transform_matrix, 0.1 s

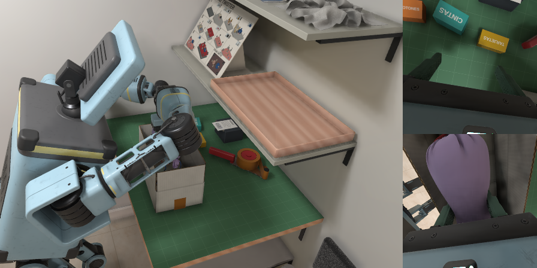R 412 103 1053, 0 0 -100, 100 -5 0, 57. L 580 405 933, 48 0 -88, 1 -100 0, 110. Base. Camera 70 -924 1861, 35 74 -58, 92 -38 7
right matrix: 0.046 0.999 0.000 0.412 0.999 -0.046 0.000 0.103 0.000 0.000 -1.000 1.053; gripper: 0.057
left matrix: 0.877 0.007 0.480 0.580 0.007 -1.000 0.001 0.405 0.480 0.002 -0.877 0.933; gripper: 0.110
base: 0.000 0.000 0.000

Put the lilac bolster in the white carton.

right matrix: 0.047 0.999 0.008 0.411 0.999 -0.047 -0.004 0.103 -0.004 0.008 -1.000 0.998; gripper: 0.055
left matrix: 0.877 0.007 0.480 0.580 0.007 -1.000 0.002 0.405 0.480 0.002 -0.877 0.933
